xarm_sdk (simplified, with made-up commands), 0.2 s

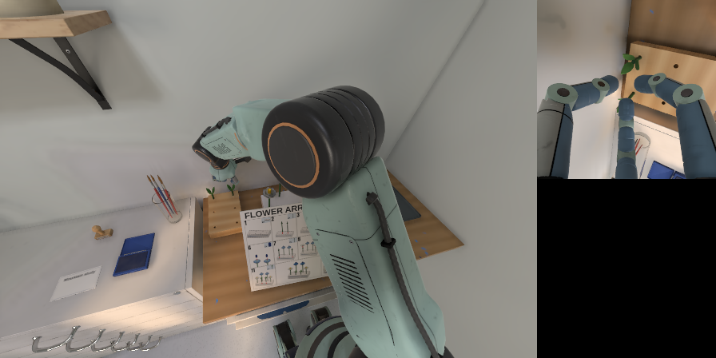R 570 197 997, 40 -9 -91, -81 43 -40, 20, tips 0 -18 146, 16 9 146, -16 9 146. Base. Camera 50 187 1509, 66 -20 -72, -28 -96 0
arm.set_servo_cartesian([569.8, 197.1, 996.7, -156.4, 5.5, -115.5])
arm.set_gripper_position(122)
arm.move_thumb(0.0, -18.1, 146.3)
arm.move_index(15.8, 8.9, 146.3)
arm.move_middle(-15.9, 8.9, 146.4)
base.move(0.0, 0.0, 0.0)

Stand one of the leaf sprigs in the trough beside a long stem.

arm.set_servo_cartesian([570.1, 197.6, 975.6, -154.5, 3.8, -106.9])
arm.set_gripper_position(120)
arm.move_thumb(0.0, -18.2, 146.4)
arm.move_index(15.6, 9.2, 146.2)
arm.move_middle(-15.3, 9.6, 146.3)
